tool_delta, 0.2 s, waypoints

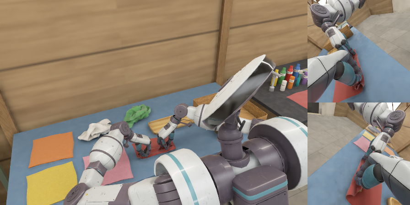R 32 1062 1129, 1 100 0, -92 0 -38, 0, tips 18 53 153, 30 61 154, 5 62 154. L -107 1071 1076, 1 100 1, -92 1 -39, 0, tips 22 -57 151, 30 -68 154, 7 -58 153. Base. Camera 1898, -2 55 84, 100 4 0

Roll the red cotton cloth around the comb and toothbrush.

R500500503500500500500t508533484i498477489m502490495 L500500501t504473486i499520491m500508495 B500500500
